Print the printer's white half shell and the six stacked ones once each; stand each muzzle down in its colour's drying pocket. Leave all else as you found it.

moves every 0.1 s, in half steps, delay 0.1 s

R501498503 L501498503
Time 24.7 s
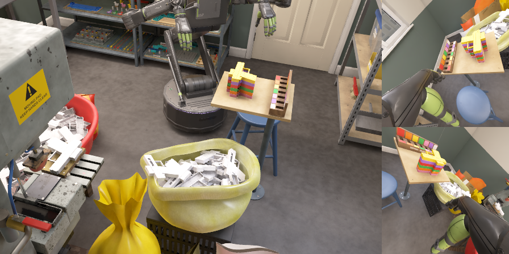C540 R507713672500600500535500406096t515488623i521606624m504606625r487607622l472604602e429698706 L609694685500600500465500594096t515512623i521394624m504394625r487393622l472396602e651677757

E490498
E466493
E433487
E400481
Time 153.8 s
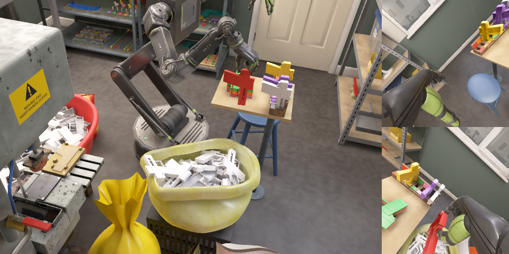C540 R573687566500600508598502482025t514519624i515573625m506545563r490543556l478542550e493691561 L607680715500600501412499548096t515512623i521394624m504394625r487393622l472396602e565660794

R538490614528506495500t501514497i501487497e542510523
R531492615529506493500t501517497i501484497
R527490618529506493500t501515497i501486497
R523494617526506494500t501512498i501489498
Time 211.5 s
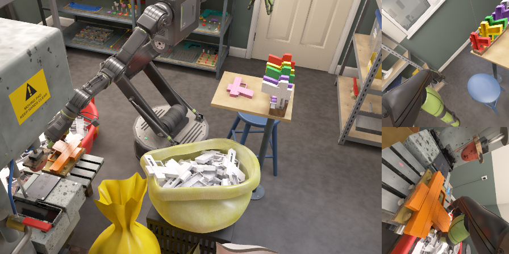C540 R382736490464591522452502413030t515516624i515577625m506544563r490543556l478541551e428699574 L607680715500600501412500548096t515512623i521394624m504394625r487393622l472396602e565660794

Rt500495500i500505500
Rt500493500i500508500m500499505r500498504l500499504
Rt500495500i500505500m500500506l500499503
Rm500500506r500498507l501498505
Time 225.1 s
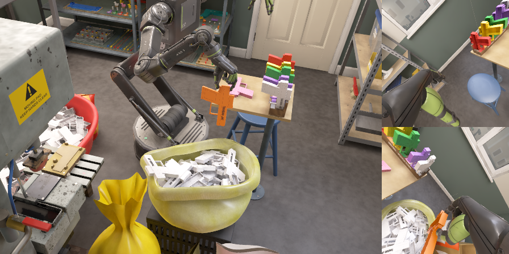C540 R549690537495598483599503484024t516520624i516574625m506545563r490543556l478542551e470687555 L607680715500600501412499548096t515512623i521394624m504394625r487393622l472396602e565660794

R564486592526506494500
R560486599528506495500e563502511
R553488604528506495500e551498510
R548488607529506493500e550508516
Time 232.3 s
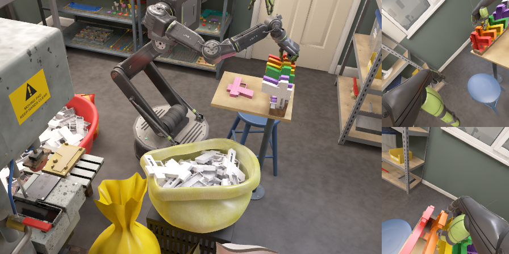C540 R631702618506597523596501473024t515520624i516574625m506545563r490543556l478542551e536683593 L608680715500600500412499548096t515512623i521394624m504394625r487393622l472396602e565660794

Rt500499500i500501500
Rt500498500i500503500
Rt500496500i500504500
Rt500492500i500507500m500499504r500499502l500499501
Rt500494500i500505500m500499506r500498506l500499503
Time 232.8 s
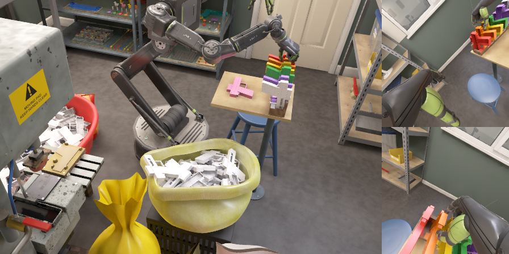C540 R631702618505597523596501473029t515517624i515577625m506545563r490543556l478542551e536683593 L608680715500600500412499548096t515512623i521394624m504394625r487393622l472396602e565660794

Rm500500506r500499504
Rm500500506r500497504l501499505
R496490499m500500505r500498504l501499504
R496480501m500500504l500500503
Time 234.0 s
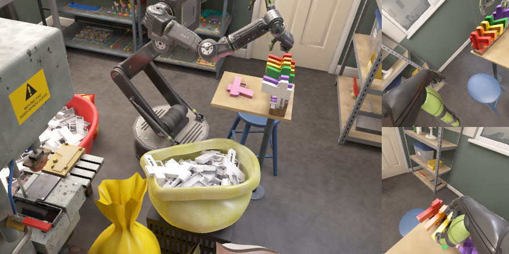C540 R613685612486591539598508518036t515512624i515582625m506544574r490540566l479539559e532678584 L608680715500600500412499548096t515512623i521394624m504394625r487393622l472396602e565660794

R403498482511444464500
R406512487504450458500
R414532491495456452500
R421554493488458448500
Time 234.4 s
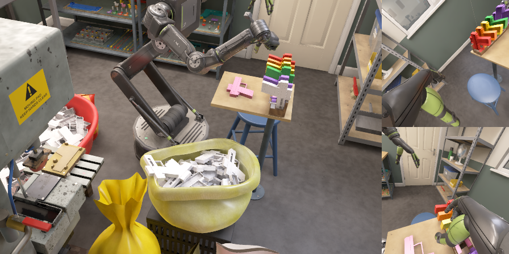C540 R594684608493591542581481555036t515512624i515582625m506544574r490540566l478539560e519690576 L607680715500600500412499548096t515512623i521394624m504394625r487393622l472396602e565660794

R433578496480464448500
R444596501471472450500
R460602503462480456500
R473606502454488462500
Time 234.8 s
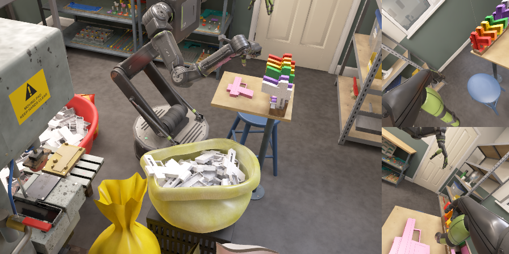C540 R580699607520593529553465577036t515512624i515582625m506544574r490540566l478539560e501708574 L607680715500600500412499548096t515512623i521394624m504394625r487393622l472396602e565660794

R489600501447498473500
R504592501442508484500
R510566500453512490500
R510542500466510496500
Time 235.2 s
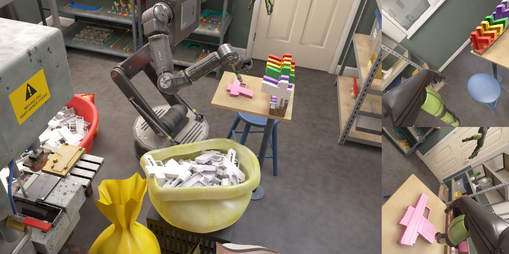C540 R579721606540592493545487588036t515512624i515582625m506544574r490540566l478539560e488717576 L607680715500600500412499548096t515512623i521394624m504394625r487393622l472396602e565660794

R506520499482506498500
hold
hold
hold
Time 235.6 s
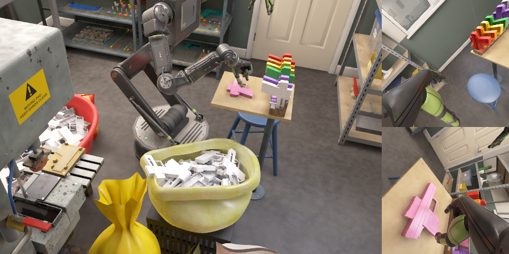C540 R581727605541588477549500587036t515512624i515582625m506544574r490540566l478539560e487718577 L608680715500600500412499548096t515512623i521394624m504394625r487393622l472396602e565660794

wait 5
R499500498
hold
hold
R503508497t500497500i500502500
R508520494i500503500
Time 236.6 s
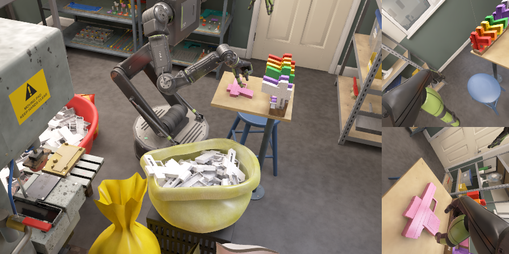C540 R581728605541588477549500587036t515512624i515582625m506544574r490540566l478539560e487718577 L607680715500600500412499548096t515512623i521394624m504394625r487393622l472396602e565660794

R517536490
R522546487500498500500e504514516
R519544488
R515536489
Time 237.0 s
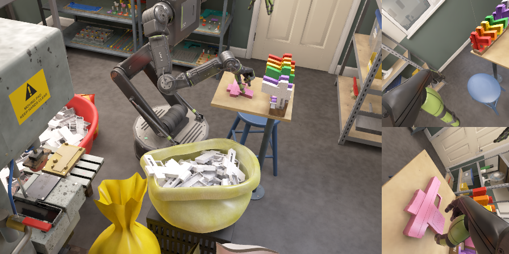C540 R585736603541588477549500587040t515509624i515585625m506544574r490540566l478539560e488720579 L607680715500600500412499548096t515512623i521394624m504394625r487393622l472396602e565660794

R510524492
R505514495
R503506497
hold
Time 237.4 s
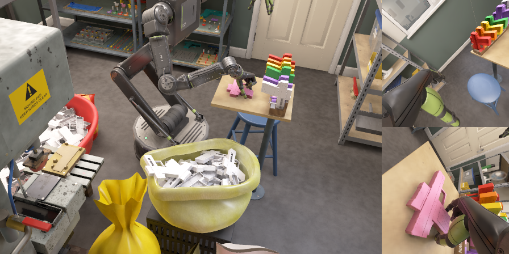C540 R587741601541588477548500587040t515509624i515585625m506544574r490540566l478539560e488721581 L607680715500600500412499548096t515512623i521394624m504394625r487393622l472396602e565660794

hold
Rt500506500i500495500
hold
Ri500495500
Rt500504500i500495500
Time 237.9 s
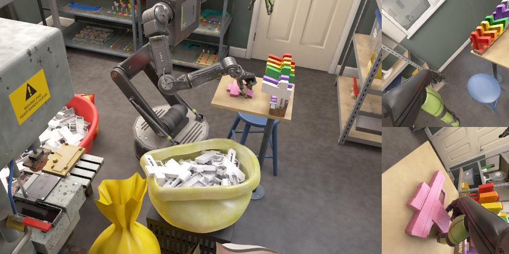C540 R587741601541588477548500587034t515514624i515581625m506544574r490540566l478539560e488721581 L607680715500600500412499548096t515512623i521394624m504394625r487393622l472396602e565660794

Ri500495500
Rt500503500i500495500
Rt500499500i500499500
Rt500508499i501491499m500500499r500500499l501500499
Rt501517497i502484497m500500497r500500497l501500497
Rt502522496i503479496
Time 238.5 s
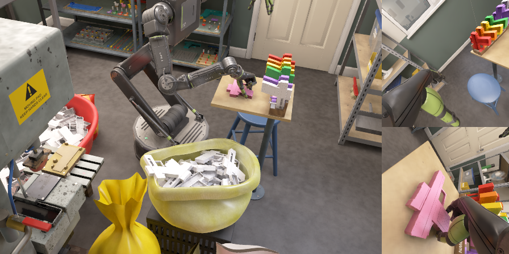C540 R587741601541588477549500587029t515517624i515577625m506544573r490540566l479539559e488721581 L607680715500600500412499548096t515512623i521394624m504394625r487393622l472396602e565660794

R498498500m500500497r500500497l501500497
R498490500t502522495i503478495m500500497r500500497l501501497
R498480500m500500497r500500497
R498468500i502478495m500500497r500500497l500500498
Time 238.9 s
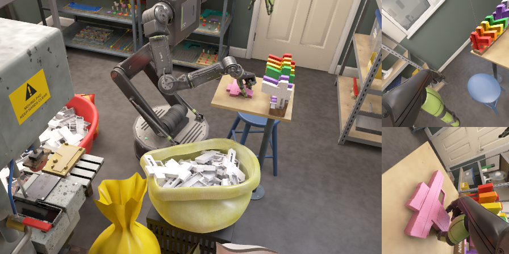C540 R587740601541588477549500587027t515518624i516577625m506544569r490540561l479539555e488721580 L607680715500600500412499548096t515512623i521394624m504394625r487393622l472396602e565660794

R498462500m500500497r500500497l500500498
R498466500
R500476500m500500497r500501498l500501498
R498486500
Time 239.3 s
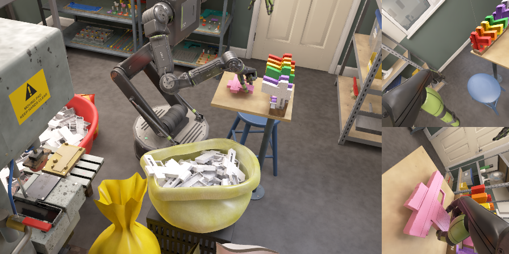C540 R587733601541588477549500587027t515518624i516577625m506544566r491540558l479540553e490719579 L607680715500600500412499548096t515512623i521394624m504394625r487393622l472396602e565660794

R498494500
Rm500501498r499501499l500501499
hold
R497498495
R492494484500506500500r500501499
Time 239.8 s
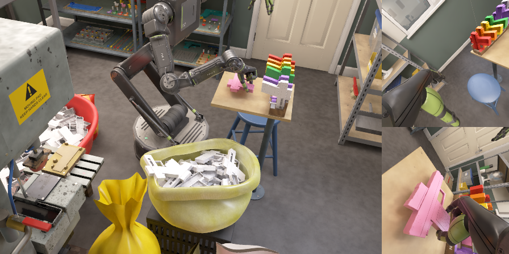C540 R587733601541588477549500587028t515518624i516577625m506545563r490542557l478541551e491718578 L607680715500600500412499548096t515512623i521394624m504394625r487393622l472396602e565660794

R484488465500516500500
R471478435500528500500
R460470410500538500500
R451466397500544500500e452488478
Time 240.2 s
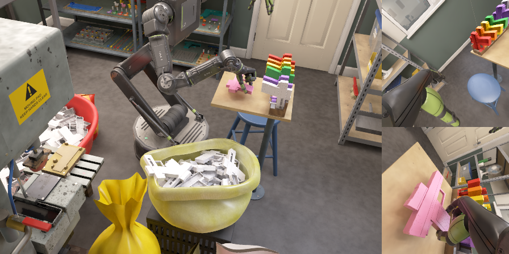C540 R584730593538588472559500581028t515518624i516577625m506545562r490542556l478541551e487717576 L608680715500600500412499548096t515512623i521394624m504394625r487393622l472396602e565660794

R445466396500548500500
R440468399500548500500
R438468402500548500500
R433468405501548502500
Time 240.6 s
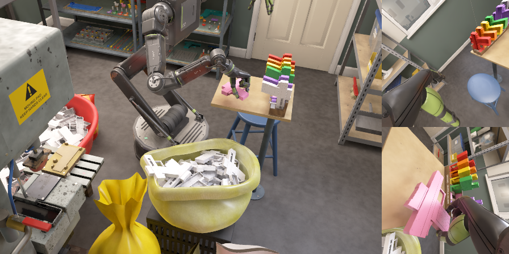C540 R572723570526588461583500556028t515518624i516577625m506545562r490542556l478541551e475714571 L607680715500600500412499548096t515512623i521394624m504394625r487393622l472396602e565660794

R426468406501548502500
R420470406500550500500e445482489
R413472409500552500500e446484495
R410474414500550500500e445482497
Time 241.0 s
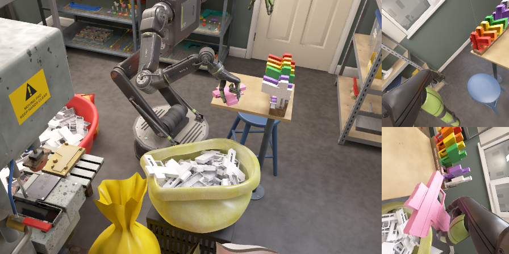C540 R556717549510589456597500523028t515518624i516577625m506545562r490542556l478541551e463709567 L607680715500600500412499548096t515512623i521394624m504394625r487393622l472396602e565660794

R409478420500548502500e447482497
R405482425500548502500
R402482429500550502500
R399484432500550500500
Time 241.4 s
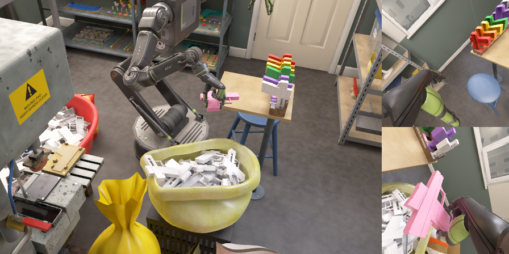C540 R535713531493589455599500485028t515518624i516577625m506545562r490542556l478541551e451706567 L607680715500600501412499548096t515512623i521394624m504394625r487393622l472396602e565660794

R396488435500550500500
R391492440500548502500
R388494446500548502500
R386498451502548500500
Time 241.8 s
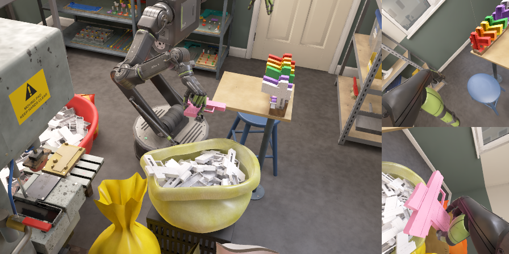C540 R509710515476589462584500446028t515518624i516577625m506545562r490542556l478541551e440705571 L607680715500600500412500548096t515512623i521394624m504394625r487393622l472396602e565660794

R387500456502548500500
R384502459500548502500
R383504465500546502500
R381508473502546500500
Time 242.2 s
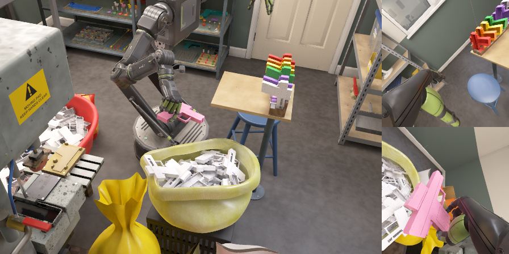C540 R483710506465590473560500420028t515518624i516577625m506545562r490542556l478541551e435708575 L607680715500600500412500548096t515512623i521394624m504394625r487393622l472396602e565660794

R380510477502546500500
R377514482500546500500
R377514488500546502500
R374516494501546502500
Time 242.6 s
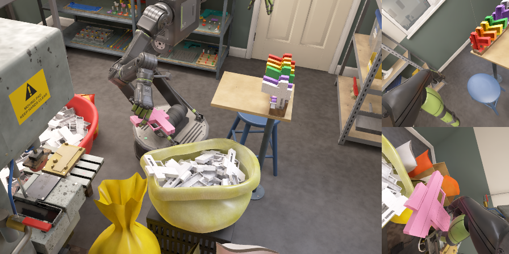C540 R460711502459590485534500406028t515518624i516577625m506545562r490542556l478541551e433710579 L607680715500600500412500548096t515512623i521394624m504394625r487393622l472396602e565660794

R375516498502544500500
R375520506500544500500t503521495r500501500
R373520512500544500500
R374520518502544500500e480502522
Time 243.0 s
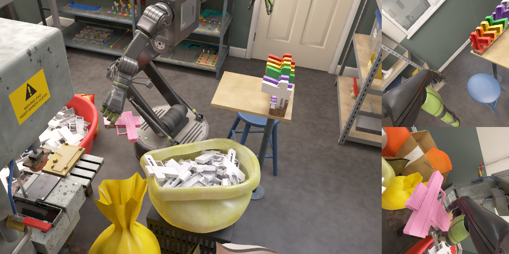C540 R432715502457590500500500400028t516518624i516577625m506545562r490542556l478541551e429712583 L607680715500600500412500548096t515512623i521394624m504394625r487393622l472396602e565660794

R377522523502542500500e479500519
R380522528500542502500e483502518
R384522529500540502500e486502517
R402524515502532500500e488494505
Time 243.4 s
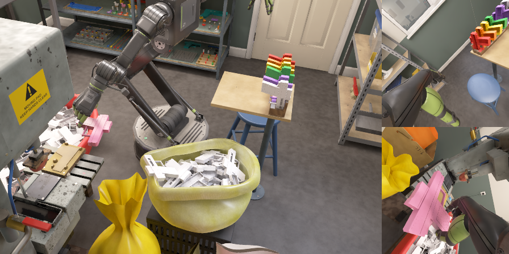C540 R404719508460591514468500405028t517518624i515577625m506545562r490543556l478541551e425712588 L607680715500600501412500548096t515512623i521394624m504394625r487393622l472396602e565660794

R421530493502524500500
R447532464500514502500
R468532445500506502500
R486526449
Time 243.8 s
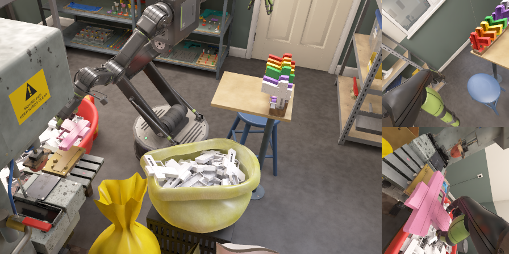C540 R386725507464591522450501413028t517518624i515577625m506545562r490543556l478541551e424709586 L607680715500600500412500548096t515512623i521394624m504394625r487393622l472396602e565660794

R494518466
R498510485
Rt501521495
hold
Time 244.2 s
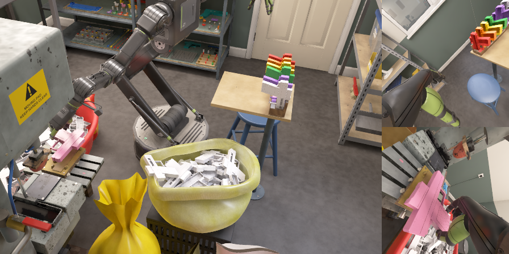C540 R384729499464591522449501414028t517518624i515577625m506545562r490543556l478541551e425705580 L607680715500600501412500548096t515512623i521394624m504394625r487393622l472396602e565660794

R504498501
hold
hold
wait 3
R506496501
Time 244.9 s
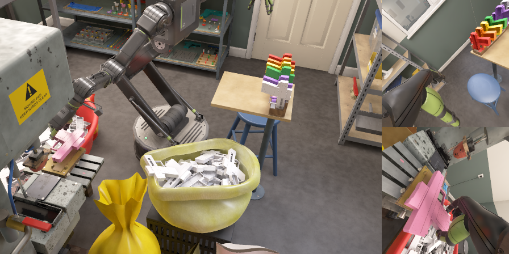C540 R384729499463590522450500414028t517518624i515577625m506545562r490543556l478541551e425705581 L607680715500600501412500548096t515512623i521394624m504394625r487393622l472396602e565660794

Rt500521496
hold
hold
R501500488
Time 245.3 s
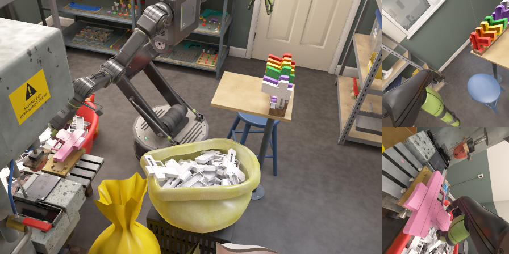C540 R384729499463590522450500414028t515518624i515576625m506545562r490543556l478541551e426706581 L607680715500600501412500548096t515512623i521394624m504394625r487393622l472396602e565660794

R497504472502498500500
R493510463502496500500
R493514461500496500500
R496516474
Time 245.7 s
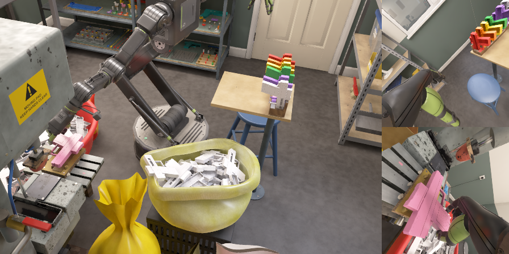C540 R383732493463590522451502413028t515518624i515576625m506545562r490543556l478541551e427701577 L607680715500600501412500548096t515512623i521394624m504394625r487393622l472396602e565660794

R500516490
R500514498
R502508500t501517497i501483497
R502504500t500506499i500494499
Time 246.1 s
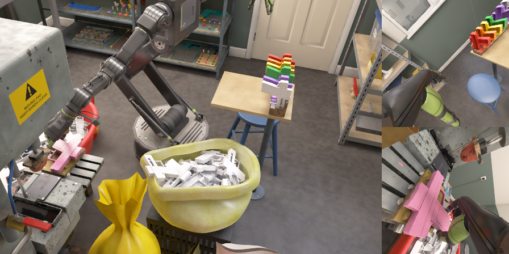C540 R382735490463590522452501412028t515518624i515576625m506545562r490543556l478541551e428699574 L607680715500600501412500548096t515512623i521394624m504394625r487393622l472396602e565660794

Rt500499500i500501500
Rt500497500i501503500
Rt500495500i501505500
Rt500492500i500508500m500499505r500498503l500500503
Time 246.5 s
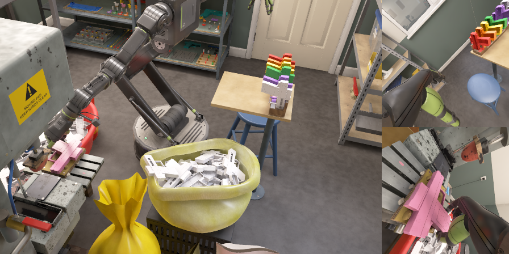C540 R382736490463590522452501412032t515515624i515579625m506545562r490543556l478541551e428700574 L607680715500600501412500548096t515512623i521394624m504394625r487393622l472396602e565660794

Rt500494500i500504500m500499506r500497504l500499503
Rt500497500m500500507r500498507l501498506
R504492499i500499500m500500506
R512474495m500500505r500500504l500500503
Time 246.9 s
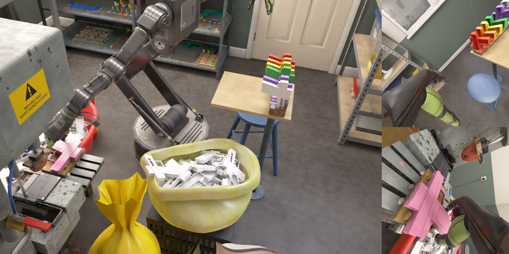C540 R382736490463590522452501412040t515509624i516584625m506544569r490540562l479540556e428700574 L607680715500600501412500548096t515512623i521394624m504394625r487393622l472396602e565660794

R521454491r500500502l500500502
R523446489m500500502r500500502l500500502
R523448489
R514468493
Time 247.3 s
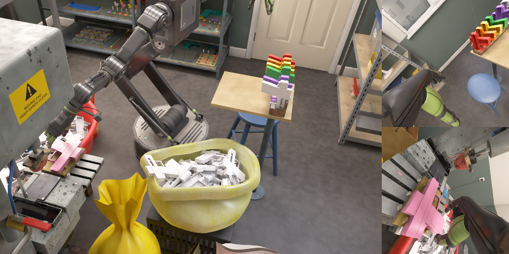C540 R386727488463590522452501412040t515509624i516584625m506544574r490540565l479539559e429697572 L607680715500600501412500548096t515512623i521394624m504394625r487393622l472396602e565660794

R506488499
hold
hold
R510482511495498497500i500501500
R519466523485498492500
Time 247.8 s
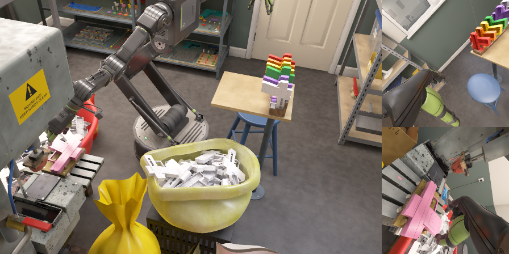C540 R387724487463591521452501412040t515509624i516584625m506544574r490540566l479539559e429695571 L607680715500600501412500548096t515512623i521394624m504394625r487393622l472396602e565660794

R531448541474498487500t500499500
R540432555465498483500e494560550
R546418565460496480500e500558549
R551408568454496476500
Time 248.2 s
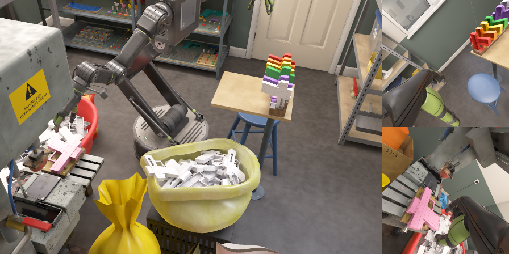C540 R394712496473596500453487413041t515508624i516585625m506544574r490540566l479539559e428706579 L607679715500600501412500548096t515512623i521394624m504394625r487393622l472396602e565660794

R551404552455496474500
R547402526454494476500
R548398499452494476500
R546394480453496474500
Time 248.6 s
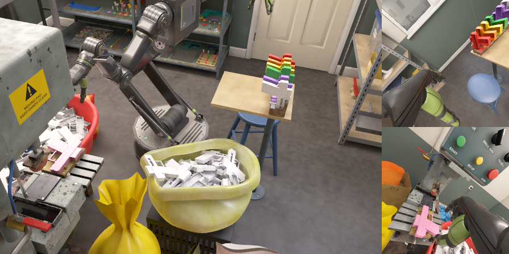C540 R405691504491593465452465420041t515508624i516585625m506544574r490540566l479539559e432714584 L607680715500600501412500548096t515512623i521394624m504394625r487393622l472396602e565660794

R544392474454496476500e521480466
R544392474452494476500
R542398471454494476500
R539404466456496479500
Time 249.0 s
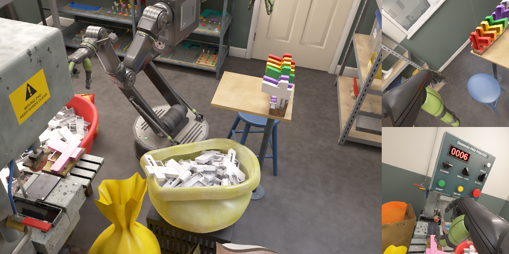C540 R415668497509575435446448433041t515508624i516585625m506544574r490540566l479539559e437711577 L607680715500600501412500548096t515512623i521394624m504394625r487393622l472396602e565660794

R526426461465496483500
R511454455478498488500
R500478457489500495500
R493492461496500499500
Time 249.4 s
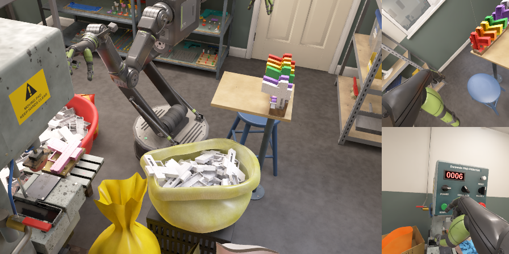C540 R420653487517558421441441444041t515508624i516585625m506544574r490540566l479539559e441707571 L607680715500600501412500548096t515512623i521394624m504394625r487393622l472396602e565660794

R494496474
R497498487
R502500500i499502500
R507500512
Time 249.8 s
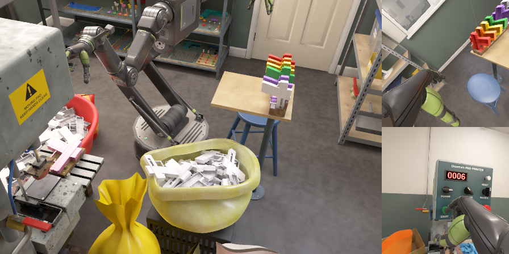C540 R418653482517557420441441445040t515508624i515583625m506544574r490540566l479539559e441704570 L607680715500600500412500548096t515512623i521394624m504394625r487393622l472396602e565660794

R511502531501498502500i499504500e497516514
R515504549501498506500t500504500i500498500
R510514552499492520500i501495500
R502526544500484535500t500502500i501497500
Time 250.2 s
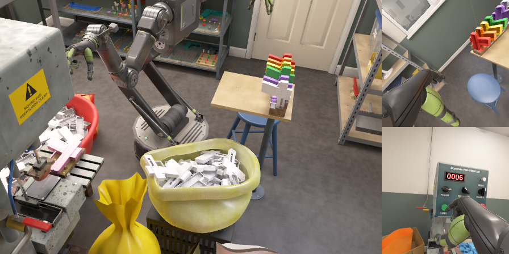C540 R420654490516558420445438444039t515510624i515584625m506544574r490540566l479539559e441707572 L607680715500600501412500548096t515512623i521394624m504394625r487393622l472396602e565660794

R495534530501478548500t500505500i500495500
R487540518501474556500t500501500i500499500
R485546513501472562500
R485546513501472562500i500502500
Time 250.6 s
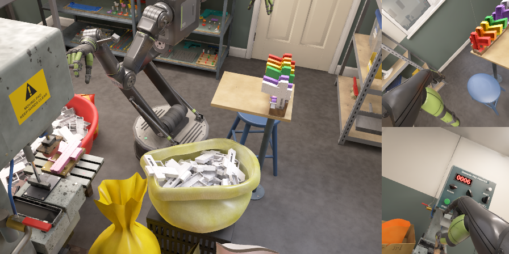C540 R418662496507562422481424437034t515513624i515580625m506544574r490540566l479539559e436714581 L607680715500600501412500548096t515512623i521394624m504394625r487393622l472396602e565660794

R486546515499472562500i500501500
R486544515500474560500
R484544515499474562500
R484546515501472562500
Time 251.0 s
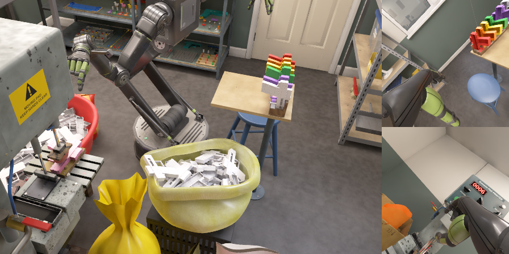C540 R413673500494563422529427439035t515512624i515581625m506544574r490540566l479539559e427717592 L607680715500600500412500548096t515512623i521394624m504394625r487393622l472396602e565660794

R486548515501472562500
R486546515499472562500
R484548515499472562500
R484548515501474562500
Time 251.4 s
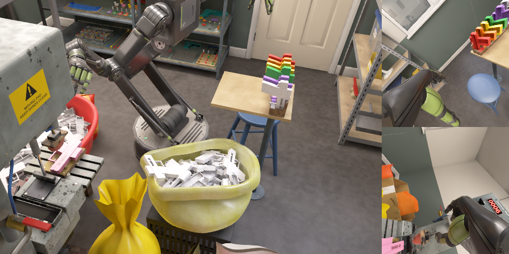C540 R409683503482557419570450450035t515512624i515581625m506544574r490540566l479539559e419716601 L607680715500600500412500548096t515512623i521394624m504394625r487393622l472396602e565660794

R484548515502474560500
R485548513500474558500
R486558507498478549500
R488566497497484538500
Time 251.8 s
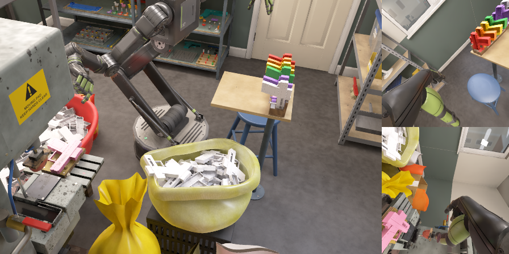C540 R404693506475547415593487466035t515512624i515581625m506544574r490540566l479539559e414714608 L607680715500600500412500548096t515512623i521394624m504394625r487393622l472396602e565660794

R490576489498490524500
R494580482498496510500
R496566483497500503500
R499542487498500501500
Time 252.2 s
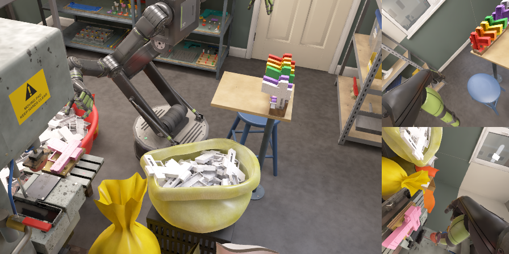C540 R402710503474542413596500472035t515512624i515581625m506544574r490540566l479539559e416718611 L607680715500600500412500548096t515512623i521394624m504394625r487393622l472396602e565660794

R499522494
hold
hold
hold
hold
